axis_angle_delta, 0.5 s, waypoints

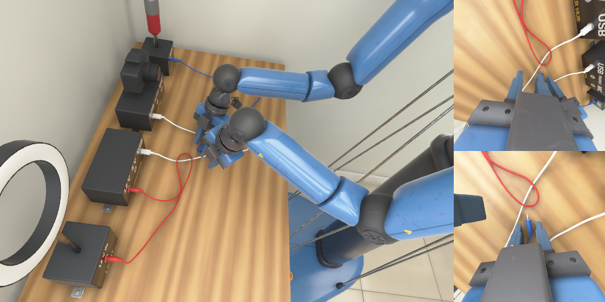R 527 -83 24, 20 31 -93, 83 -55 0, 28. L 498 1 78, 32 -16 -93, 67 -66 34, 28. Base. Camera 482 405 731, -4 -56 -83, -99 -10 11

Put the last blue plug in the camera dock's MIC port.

right position: 0.0 0.0 -0.7; rotation: -0.10 -0.75 0.65 0.1
left position: 0.0 0.0 0.0
base: 0.0 0.0 0.0
